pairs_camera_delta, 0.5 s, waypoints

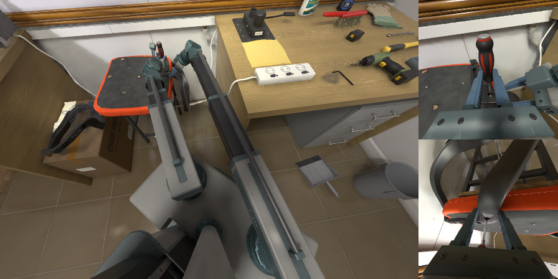R -233 -422 908, -63 15 76, -27 87 -40, 47. L -270 -474 830, -1 -67 74, 100 -1 0, 20. Camera 1211, 0 -45 -89

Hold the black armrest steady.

R: position x=+0 y=-1 z=+1 rotation rx=+0.0 ry=+0.2 rz=+1.1 grip=-9 | L: position x=+0 y=+1 z=+1 rotation rx=-0.2 ry=+15.7 rz=+31.7 grip=-20
